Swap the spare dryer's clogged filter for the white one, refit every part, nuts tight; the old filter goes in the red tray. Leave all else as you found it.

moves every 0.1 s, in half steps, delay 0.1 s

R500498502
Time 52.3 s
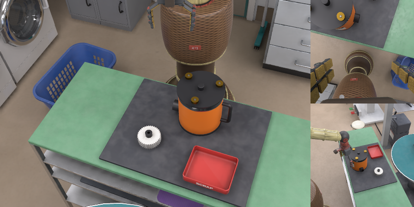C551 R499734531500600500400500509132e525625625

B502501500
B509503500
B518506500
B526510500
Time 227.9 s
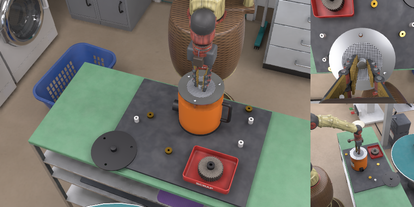C551 R524761483500600500408500538022e535634570

R498508502
R498508502
R498508502
R500508502
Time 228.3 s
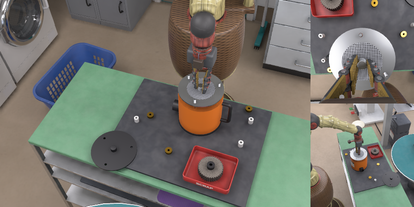C551 R524763482500600500408500538022e534634569

R500508504
R498508504
R498508502
R498508502
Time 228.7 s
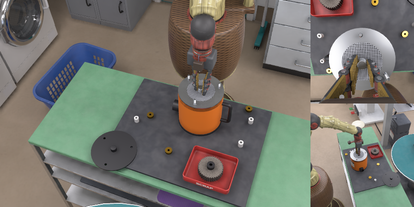C551 R524766483500600500408500538022e534635567

R498508502
R498508502
R500508502
R500508502
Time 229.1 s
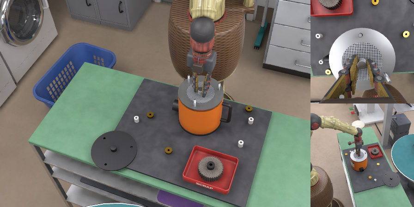C551 R524768482500600500408500538022e534636566

R500506504500500500510
hold
R498500504
hold
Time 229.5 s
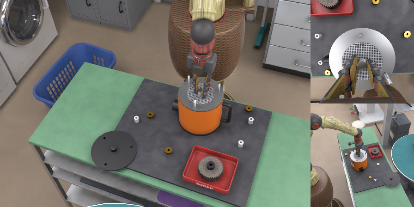C551 R524770483500600500408500538027e534636566

hold
hold
hold
hold
R498480502
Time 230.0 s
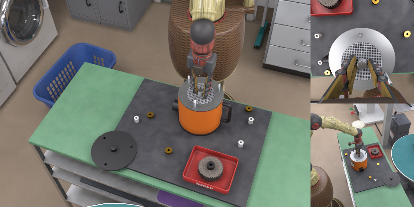C551 R524769483500600500408500538032e534636565

R498458502
R498434502
R492424506500500500512
R458426504
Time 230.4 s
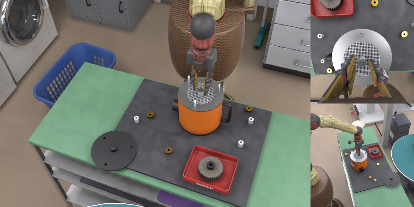C551 R523760483500600500408500538032e535633572

R418440502
R382466500
R366486501
R360498503
